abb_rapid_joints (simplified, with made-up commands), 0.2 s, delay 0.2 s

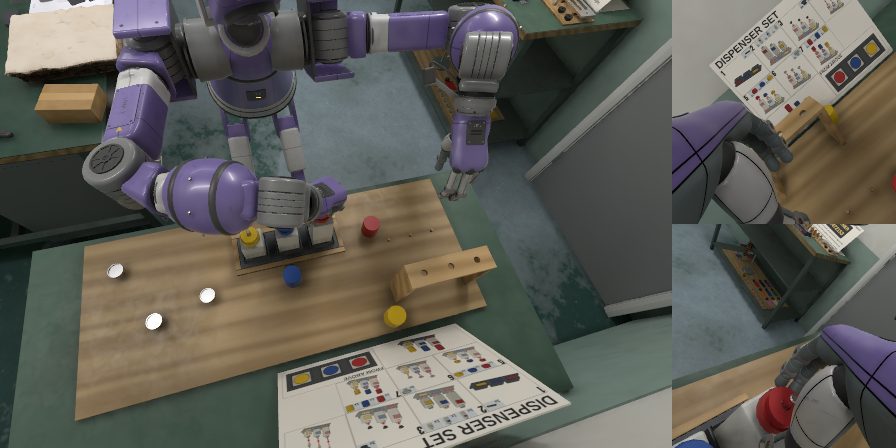R joints 124 15 -77 79 120 -83 -56, 468 77 158, 0 0 -100, -53 85 0, 47, tips 15 16 124, 24 78 126, 6 78 126, -10 40 66. L joints 151 78 -91 111 91 -79 24, 492 321 240, 0 0 -100, -98 19 0, 50, tips 15 -14 124, 24 -79 125, 6 -79 125, -10 -40 66. Torso joints 347. Base. Camera 767 -14 766, -39 17 -90, 26 96 7
T_ROB_R: MoveAbsJ [123.6,14.5,-76.7,78.9,119.7,-82.8,-55.5], v10, fine, tool0;
T_ROB_R: g_MoveTo 47.0;
T_ROB_R: Set_thumb [15.1,15.7,124.2];
T_ROB_R: Set_index [23.7,77.6,125.6];
T_ROB_R: Set_middle [6.4,77.9,125.8];
T_ROB_R: Set_ring [-10.0,40.1,65.7];
T_ROB_L: MoveAbsJ [151.0,77.7,-91.3,111.0,90.9,-78.6,24.2], v10, fine, tool0;
T_ROB_L: g_MoveTo 49.8;
T_ROB_L: Set_thumb [15.2,-14.2,124.5];
T_ROB_L: Set_index [23.9,-79.0,125.4];
T_ROB_L: Set_middle [6.3,-79.1,125.4];
T_ROB_L: Set_ring [-9.8,-40.4,65.6];
Set_torso [346.8];
Set_base [0.0,0.0,0.0];

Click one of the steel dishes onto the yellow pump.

T_ROB_R: MoveAbsJ [124.0,17.9,-77.4,84.8,116.5,-76.5,-44.6], v150, fine, tool0;
T_ROB_R: g_MoveTo 21.1;
T_ROB_R: Set_thumb [15.1,28.1,124.3];
T_ROB_R: Set_index [23.7,64.9,125.6];
T_ROB_R: Set_middle [6.4,64.2,125.7];
T_ROB_R: Set_ring [-10.4,40.3,65.3];
T_ROB_L: g_MoveTo 50.0;
T_ROB_L: Set_thumb [15.9,-14.1,124.5];
T_ROB_L: Set_ring [-9.8,-40.4,65.7];
Set_base [0.0,0.1,0.0];
